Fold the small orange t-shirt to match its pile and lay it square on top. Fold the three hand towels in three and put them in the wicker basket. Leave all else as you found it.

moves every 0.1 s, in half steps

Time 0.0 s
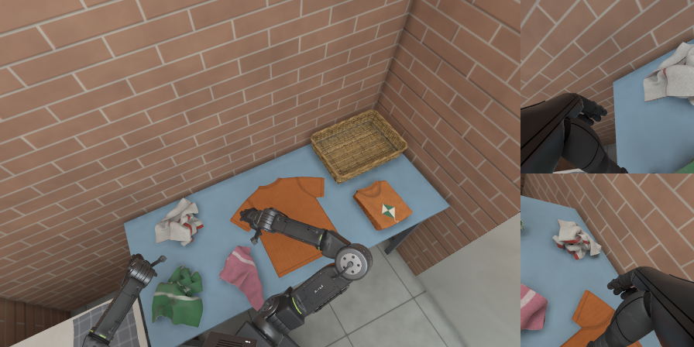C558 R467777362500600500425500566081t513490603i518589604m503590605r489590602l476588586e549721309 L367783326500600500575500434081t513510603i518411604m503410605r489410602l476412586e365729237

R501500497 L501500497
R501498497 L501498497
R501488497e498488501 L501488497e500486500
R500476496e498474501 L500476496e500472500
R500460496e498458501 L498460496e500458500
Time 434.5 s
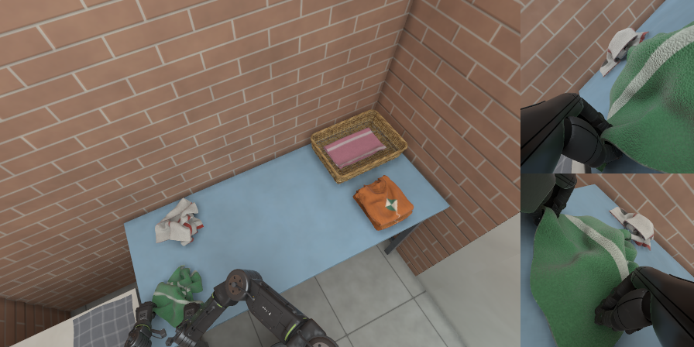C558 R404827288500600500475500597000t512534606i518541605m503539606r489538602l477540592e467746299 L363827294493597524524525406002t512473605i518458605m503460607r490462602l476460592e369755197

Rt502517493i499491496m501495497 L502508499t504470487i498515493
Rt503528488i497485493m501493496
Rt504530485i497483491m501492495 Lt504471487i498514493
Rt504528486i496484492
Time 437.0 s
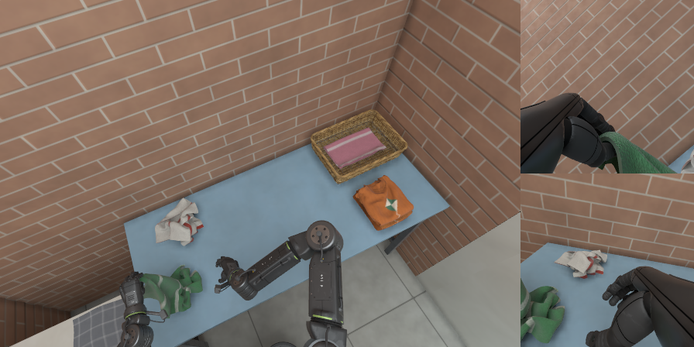C558 R438781319448585491483500598044t512511605i517567606m503568605r489568602l476570592e530720325 L376750310475569568525572436000t512471605i518460605m506458607r490462602l476460592e365746194

R527454538495512531500 L523384525513494505500
R522456538497512530500 L523384525511494506500e500456553
R521456535497510530500 L523384525511494504500e501448555
R519458535498510528500 L522382523511494504500
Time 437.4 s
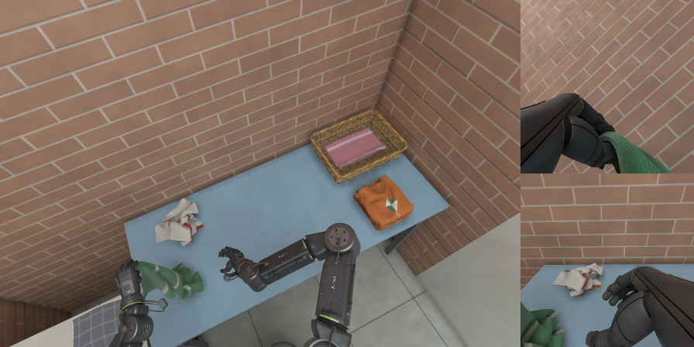C558 R442773326433574493489500599044t512511605i517567606m503568605r489568602l476570592e542720322 L380730315470564571525577441000t512471605i518460605m506458607r490462602l476460592e365739202

R518460534498510528500 L521384521511494504500
R515460533498512528500 L519382522509494505500
R513462532498512528500 L519382522508494503500e512436554
R509462529499512527500 L519382522506494504500
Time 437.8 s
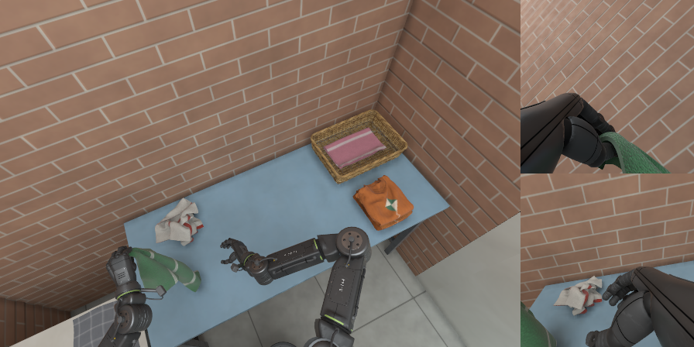C558 R444766332422562496495500600044t513511605i517567606m503568605r489568602l476570592e551721319 L383709319467560573525580446000t512471605i518460605m506458607r490462602l476460592e367730211

R506466526500510524500 L518390520505494502500
R503470521499510522500 L516400519505496502500
R501476515500508518500 L513418514
R500484509500506513500 L509438509503498501500
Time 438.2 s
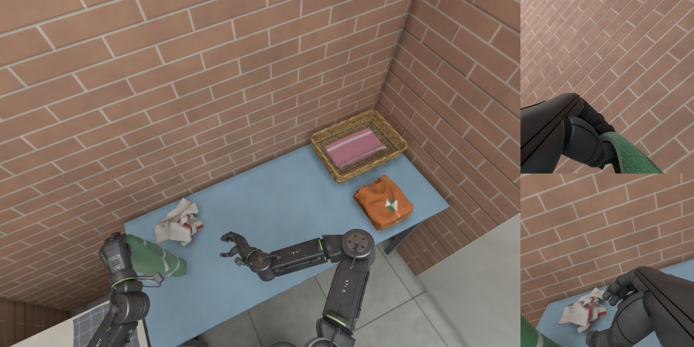C558 R444760336415552501501501600044t512511605i517567606m503568605r489568602l476570592e554722318 L386693323465558574526582448000t512471605i518460605m506458607r490462602l476460592e370720219

R497490504502504508500 L505462502
hold
hold
hold
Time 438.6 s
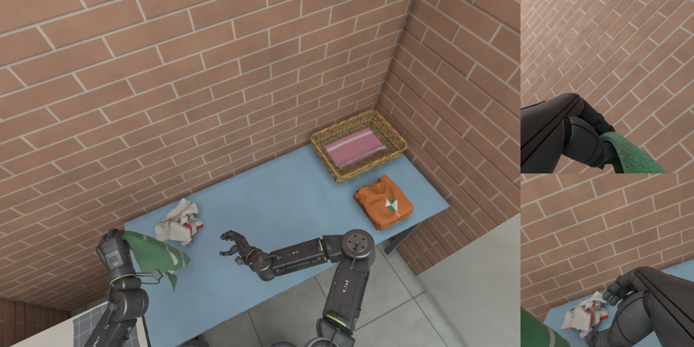C558 R444759337413550502502500600044t512511605i517567606m503568605r489568602l476570592e554723318 L386689324464557574526582449000t512471605i518460605m506458607r490462602l476460592e371718221

hold
R501502497
hold
R500502496 L497502495
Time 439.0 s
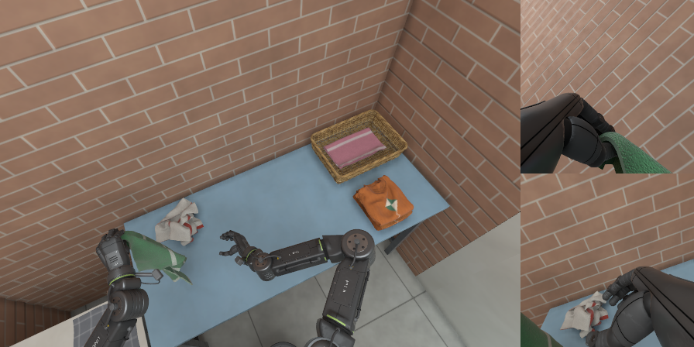C558 R444759337413550502502500600044t512511605i517567606m503568605r489568602l476570592e554723318 L386689324464557574526582449000t512471605i518460605m506458607r490462602l476460592e371718221

hold
hold
L497500495
hold
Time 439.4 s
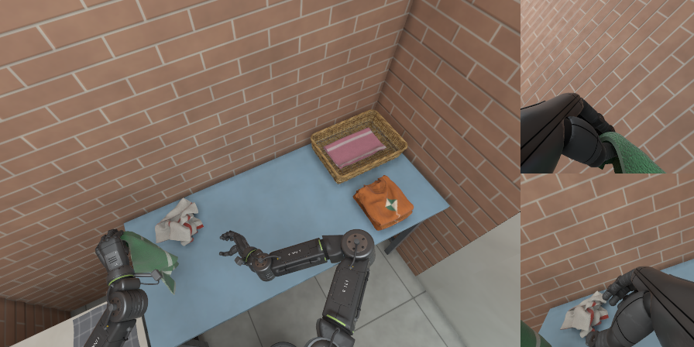C558 R444759337414550502502500600044t512511605i517567606m503568605r489568602l476570592e554723318 L385689323464557574526582449000t512471605i518460605m506458607r490462602l476460592e371718221

hold
hold
hold
hold
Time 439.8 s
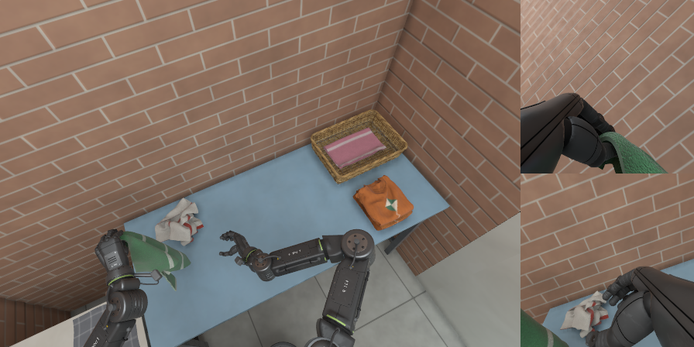C558 R444759337413550502502500600044t512511605i517567606m503568605r489568602l476570592e554723318 L385689323464557574526582449000t512471605i518460605m506458607r490462602l476460592e371718221

hold
hold
hold
hold
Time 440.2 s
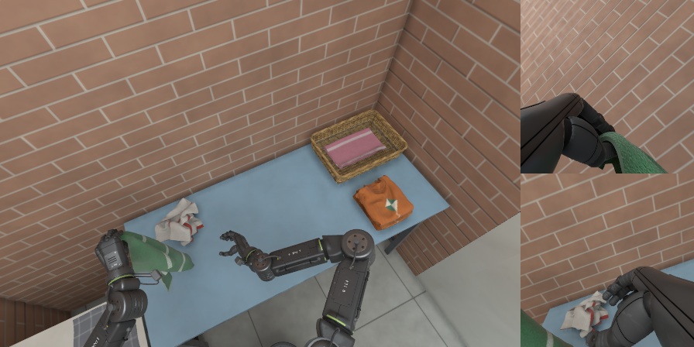C558 R444759337413550502502500600044t512511605i517567606m503568605r489568602l476570592e554723318 L385689323464557574526582449000t512471605i518460605m506458607r490462602l476460592e371718221

hold
hold
hold
hold
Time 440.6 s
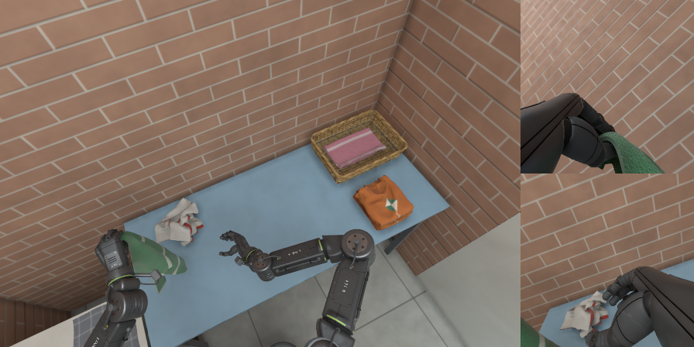C558 R444759337413550502502500600044t512511605i517567606m503568605r489568602l476570592e554723318 L385689323464557574526582449000t512471605i518460605m506458607r490462602l476460592e371718221

hold
hold
hold
hold
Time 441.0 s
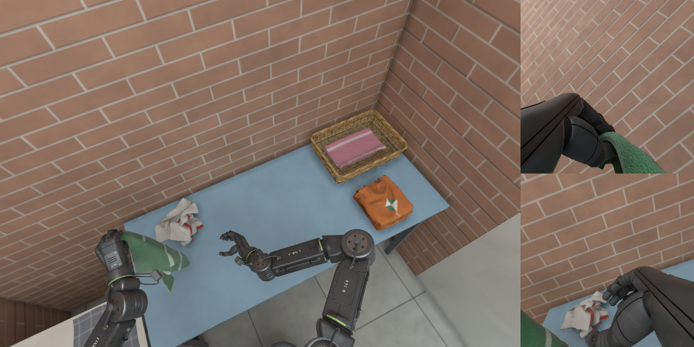C558 R444759337413550502502500600044t512511605i517567606m503568605r489568602l476570592e554723318 L385689323464557574526582449000t512471605i518460605m506458607r490462602l476460592e371718221

hold
hold
hold
hold
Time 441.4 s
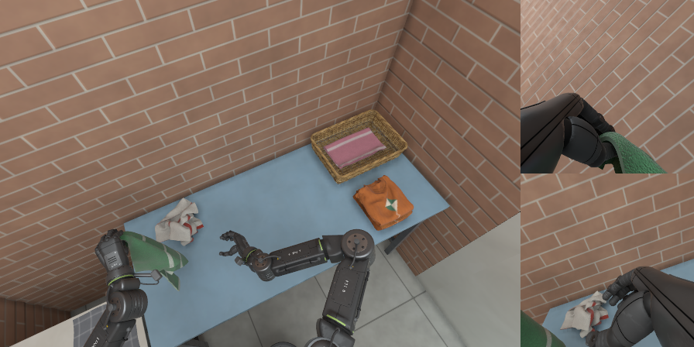C558 R444759337413550502502500600044t512511605i517567606m503568605r489568602l476570592e554723318 L385689323464557574526582449000t512471605i518460605m506458607r490462602l476460592e371718221

hold
hold
hold
hold
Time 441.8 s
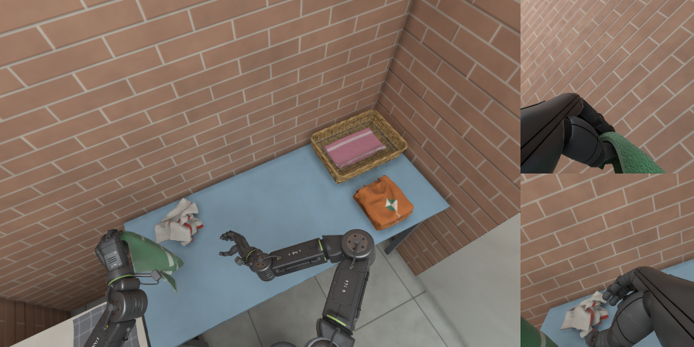C558 R444759337413550502502500600044t512511605i517567606m503568605r489568602l476570592e554723318 L385689323464557574526582449000t512471605i518460605m506458607r490462602l476460592e371718221

hold
hold
hold
hold
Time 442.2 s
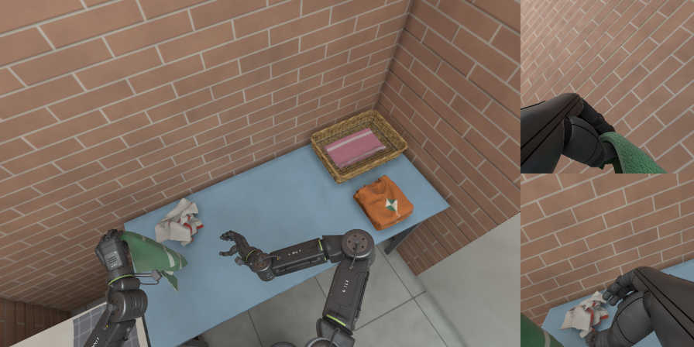C558 R444759337413550502502500600044t512511605i517567606m503568605r489568602l476570592e554723318 L385689323464557574526582449000t512471605i518460605m506458607r490462602l476460592e371718221

hold
hold
hold
hold
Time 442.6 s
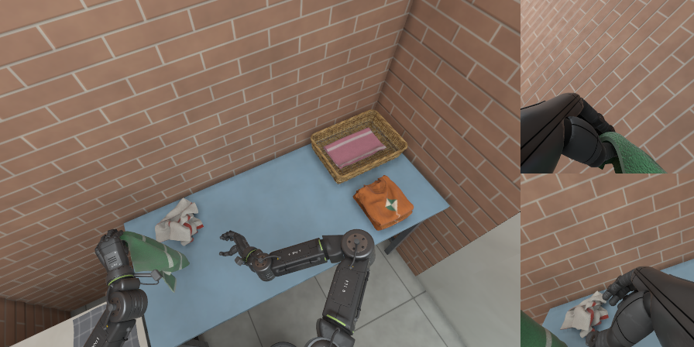C558 R444759337413550502502500600044t512511605i517567606m503568605r489568602l476570592e554723318 L385689323464557574526582449000t512471605i518460605m506458607r490462602l476460592e371718221

hold
hold
hold
hold
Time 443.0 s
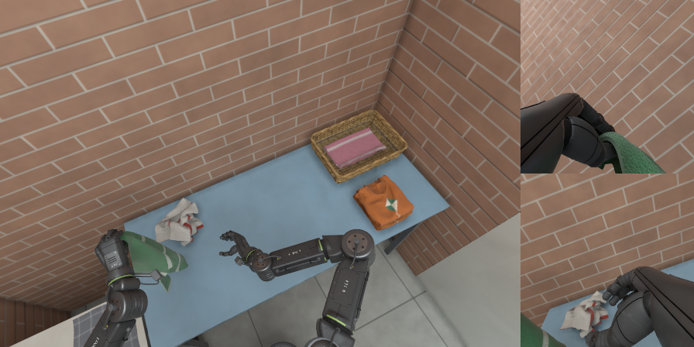C558 R444759337413550502502500600044t512511605i517567606m503568605r489568602l476570592e554723318 L385689323464557574526582449000t512471605i518460605m506458607r490462602l476460592e371718221

hold
hold
hold
hold
